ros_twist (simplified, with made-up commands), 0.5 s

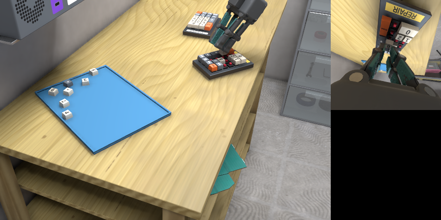R 626 -605 74, 44 37 -82, -65 76 0, 15. Camera 555 317 539, 19 -77 -61, -97 -25 1

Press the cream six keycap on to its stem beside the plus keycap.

twist: {linear: {x: 0.000, y: -0.003, z: -0.004}, angular: {x: 0.00, y: 0.00, z: 0.00}}
gripper: {position: 0.006}
